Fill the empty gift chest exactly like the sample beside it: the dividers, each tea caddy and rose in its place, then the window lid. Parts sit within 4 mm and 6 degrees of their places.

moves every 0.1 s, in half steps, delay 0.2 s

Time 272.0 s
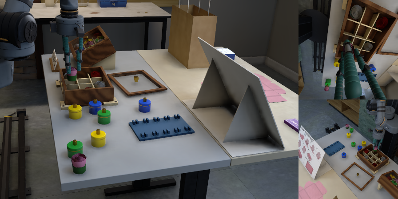C525 R431628582500600499521501598038e419511544

R500538500
R500538500
R501536498
R501534498
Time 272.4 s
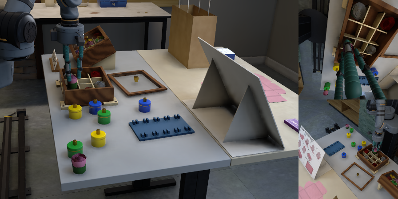C525 R431636582500600499521501598038e420515549

R498530499
R498526499
R500514500
hold
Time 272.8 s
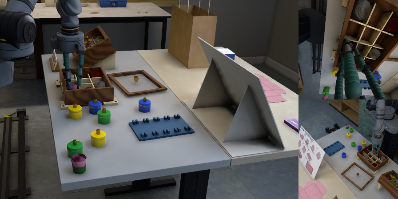C525 R431643582500600499521501598038e421519552

hold
R500504500500500500506
hold
hold
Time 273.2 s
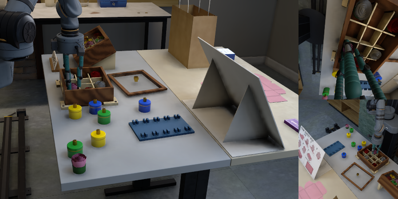C525 R431643582500600499521501598038e422519552

hold
hold
hold
R500484500
R501462498
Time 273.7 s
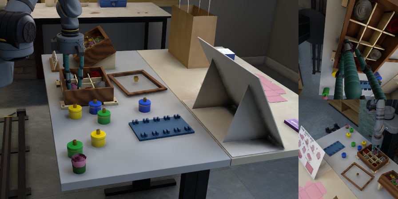C525 R431643582500600499521501598043e422519552

R500442494
R503434484500500500507
R511448455500508500500
R519472423500518500500
